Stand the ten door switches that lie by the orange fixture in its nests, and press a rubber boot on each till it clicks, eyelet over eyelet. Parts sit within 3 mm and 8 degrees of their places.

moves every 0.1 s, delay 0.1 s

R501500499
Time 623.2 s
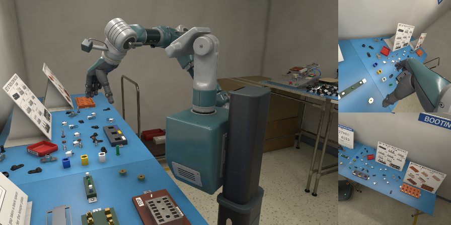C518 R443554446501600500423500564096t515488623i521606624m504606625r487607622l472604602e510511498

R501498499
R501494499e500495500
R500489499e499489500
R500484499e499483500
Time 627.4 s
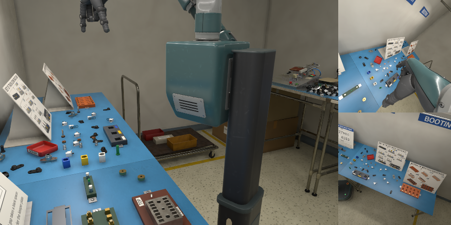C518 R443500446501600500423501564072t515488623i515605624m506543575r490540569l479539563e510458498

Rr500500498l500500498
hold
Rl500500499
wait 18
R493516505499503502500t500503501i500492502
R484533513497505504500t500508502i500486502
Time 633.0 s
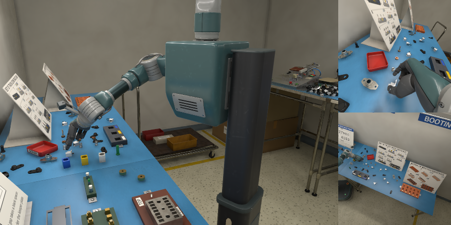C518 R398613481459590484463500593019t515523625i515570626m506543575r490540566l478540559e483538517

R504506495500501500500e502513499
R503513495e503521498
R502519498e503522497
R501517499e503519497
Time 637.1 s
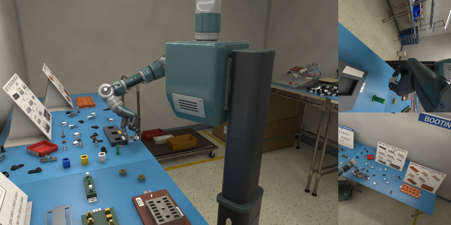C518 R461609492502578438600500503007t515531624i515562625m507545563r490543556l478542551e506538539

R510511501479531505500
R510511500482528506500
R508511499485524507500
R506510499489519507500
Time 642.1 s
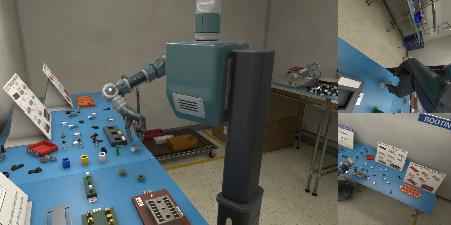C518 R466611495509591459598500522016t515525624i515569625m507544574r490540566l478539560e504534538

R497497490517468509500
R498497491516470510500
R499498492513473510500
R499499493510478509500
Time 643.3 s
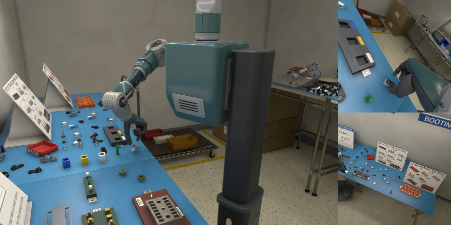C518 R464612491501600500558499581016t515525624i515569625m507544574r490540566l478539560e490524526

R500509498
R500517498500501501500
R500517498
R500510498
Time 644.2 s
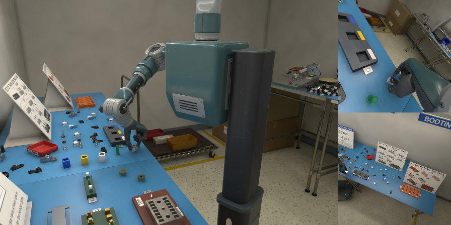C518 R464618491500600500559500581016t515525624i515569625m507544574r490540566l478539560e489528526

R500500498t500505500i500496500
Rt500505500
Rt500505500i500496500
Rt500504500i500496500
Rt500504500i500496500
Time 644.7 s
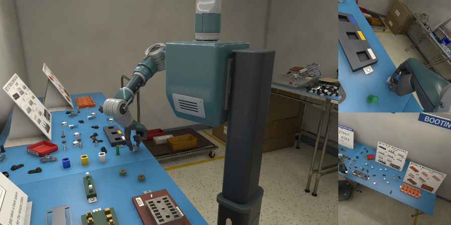C518 R464618491500600500559500581009t515530624i515565625m507543574r490540566l478539560e489528526

Rt499504500i500496500
Rt499505500i500496500
Rt500503499i500497499r500500499
Rt501508497i501492497m500500498r500500498l501500498
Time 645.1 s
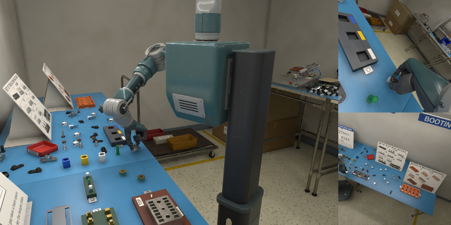C518 R464618491500600500559500581004t515534625i515562626m507544574r490540566l478539560e489528526

Rt502513495i502487495m500500497r500500497
Rt502514495m500500497r500500497l501501497
R500498499i502487496m500500497r500500497
R500488499500499500500m500500497r500500497l501500498
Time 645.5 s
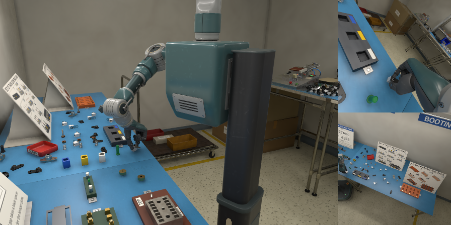C518 R464618491500600500559500581002t515535624i516561625m507544571r490540564l479539557e489528526

R499477501m500500497r500500497l500500498
R494472513m500500497r500500497l500500498
R487472527
R481473541m500500497r500501497l500501498
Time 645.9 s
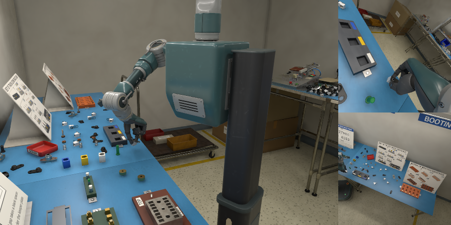C518 R463611493500600500558500581002t515535624i515561625m507544568r490540560l479540555e491523528

R478474549
R479480548500500500500m500500497r500501498l500501498e515484511
R482487540e511488507
R489493522
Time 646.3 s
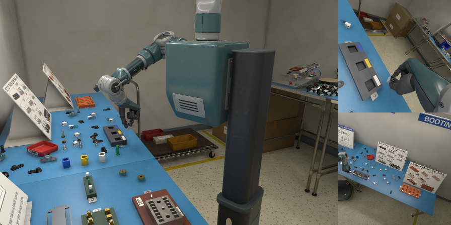C518 R454601512500600499559500581002t515535624i515561625m507544565r490541557l478541552e498515533

R497497507m499501499r500501499l500501499
R500499499
hold
hold
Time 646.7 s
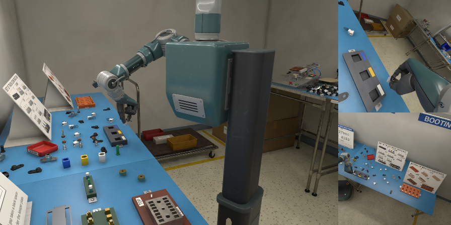C518 R451599519500600500559500581003t515535624i515561625m506545563r490542556l478542551e500513534

hold
R500500498
R500501497
hold
hold
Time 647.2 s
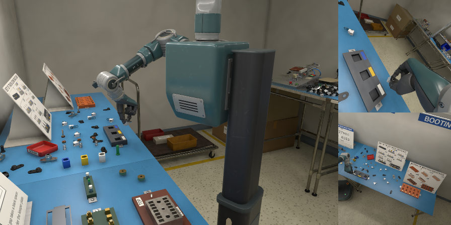C518 R451599518500600500559500581003t515535624i515561625m506545563r490542556l478542551e499513534

R500499499
hold
B500499501
B500497504
B501493508
B502488512
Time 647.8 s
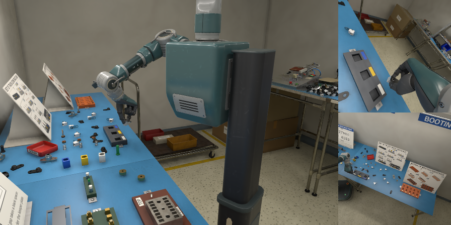C518 R451599518500600500558500581003t515535624i515561625m506545563r490542556l478542551e499514534

B502484516
B503481521
B503477525
B504473529
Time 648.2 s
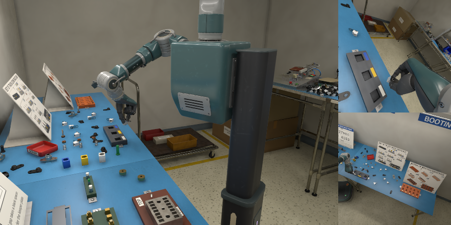C518 R450599520500600500554500584003t515535624i515561625m506545563r490542556l478542551e498514538

B504470532
B505467536
B506464539
B506460543
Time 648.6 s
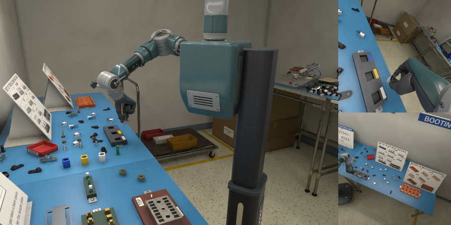C518 R448599522500600500545500589003t515535624i515561625m506545563r490542556l478542551e494514544

B507457546
B507455549
B508452551
B509450554
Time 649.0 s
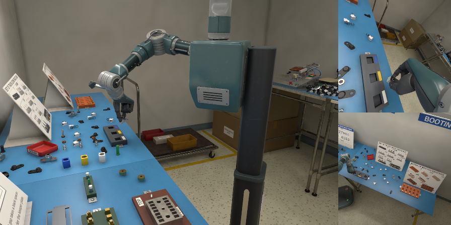C518 R445599525500600500533500595003t515535624i515561625m506545563r490542556l478542551e487514553

B509448557
B509446559
B510444561
B510442562
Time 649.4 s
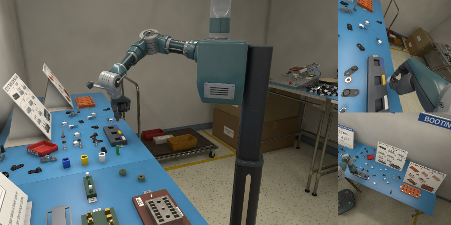C518 R441599528500600500516500599003t515535624i515561625m506545563r490542556l478542551e478514562

B511441564
B511440565
B511440566
B510440566
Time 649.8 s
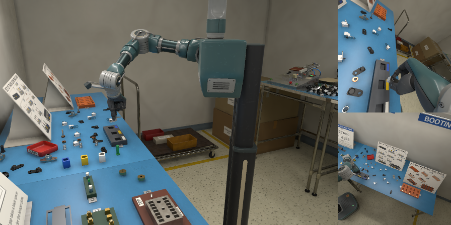C518 R435599531500600500498500600003t515535624i515561625m506545563r490542556l478542551e465514571

B511439566
B511439566
B511439566
B511440566
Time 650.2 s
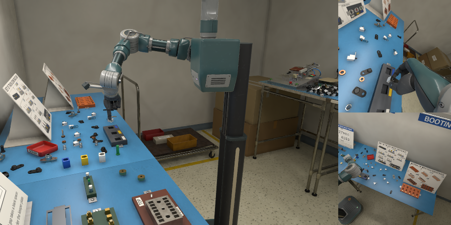C518 R429599532500600500478500598003t515535624i515561625m506545563r490542556l478542551e451514577

B511440565
B511441564
B510442563
B510444561
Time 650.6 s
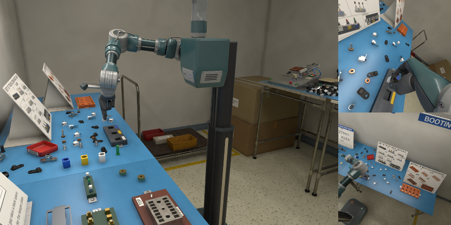C518 R423599532500600500460500592003t515535624i515561625m506545563r490542556l478542551e436514581

B509446559
B509448556
B508450554
B508452552
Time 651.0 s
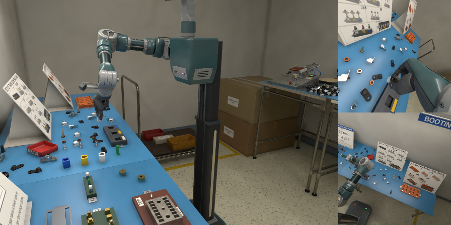C518 R418599531500600500445500584003t515535624i515561625m506545563r490542556l478542551e422514582

B507455550
B507457547
B506460543
B506463539
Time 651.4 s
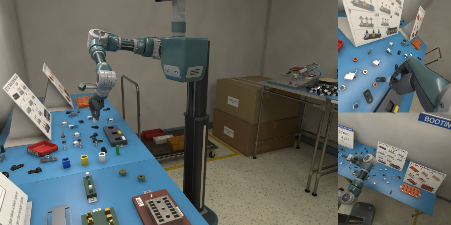C518 R414599530500600500434500575003t515535624i515561625m506545563r490542556l478542551e410514580

B505467536
B504470532
B504474529
Rt502512496i502486495r499501499 B503477525
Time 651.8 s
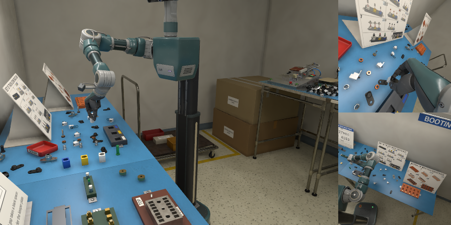C518 R410599528500600500426500568003t515535624i515561625m506545563r490542556l478542551e402514578

B503481521
B502484516
B502488512
B501492508
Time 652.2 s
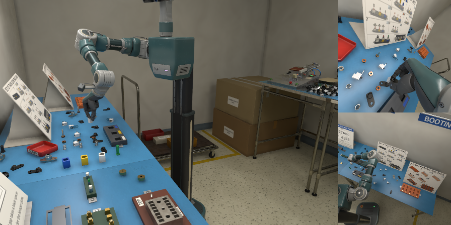C518 R409599527500600500423500563003t516535624i516560625m506545563r490543556l478542551e397514576

B500497504
hold
hold
hold
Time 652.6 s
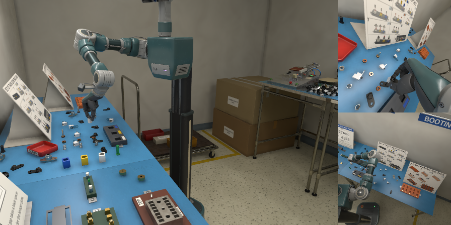C518 R409599527500600500422500563003t516535624i516560625m506545563r490543556l478542551e395514576

hold
R495496515500511500500
R489493530500523500500
R483492543500532500500
